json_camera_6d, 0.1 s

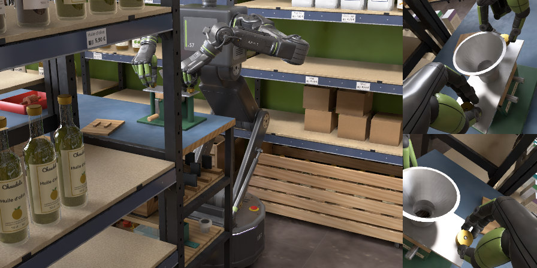R -180 -189 2007, 18 95 24, -41 29 -86, 18, tips 16 31 124, 24 65 125, 5 62 125, -10 43 56, -22 42 51. L -44 -166 1938, -6 86 50, 94 -12 31, 8, tips 18 -36 123, 22 -55 123, 7 -64 124, -10 -43 56, -22 -42 51. Base. Camera 607, -1 -95 -32
{"right": {"position": [-0.180, -0.189, 2.007], "rotation": [0.896, -0.056, -0.441, -0.407, 0.295, -0.865], "gripper": 0.018, "thumb": [0.016, 0.031, 0.124], "index": [0.024, 0.065, 0.125], "middle": [0.005, 0.062, 0.125], "ring": [-0.010, 0.043, 0.056], "little": [-0.022, 0.042, 0.051]}, "left": {"position": [-0.044, -0.166, 1.938], "rotation": [-0.331, -0.493, 0.804, 0.942, -0.121, 0.314], "gripper": 0.008, "thumb": [0.018, -0.036, 0.123], "index": [0.022, -0.055, 0.123], "middle": [0.007, -0.064, 0.124], "ring": [-0.010, -0.043, 0.056], "little": [-0.022, -0.042, 0.051]}, "base": [0.000, 0.000, 0.000]}

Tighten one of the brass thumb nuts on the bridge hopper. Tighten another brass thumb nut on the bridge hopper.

{"right": {"position": [-0.178, -0.188, 2.006], "rotation": [0.893, -0.057, -0.446, -0.411, 0.296, -0.862], "gripper": 0.002, "thumb": [0.029, 0.059, 0.113], "index": [0.020, 0.044, 0.118], "middle": [0.006, 0.052, 0.121], "ring": [-0.010, 0.043, 0.056], "little": [-0.021, 0.041, 0.051]}, "left": {"position": [-0.042, -0.164, 1.934], "rotation": [-0.331, -0.492, 0.805, 0.942, -0.123, 0.313], "gripper": 0.000, "thumb": [0.009, -0.048, 0.118], "index": [0.022, -0.053, 0.122], "middle": [0.006, -0.055, 0.121], "ring": [-0.011, -0.042, 0.056], "little": [-0.022, -0.042, 0.051]}, "base": [0.000, 0.000, 0.000]}
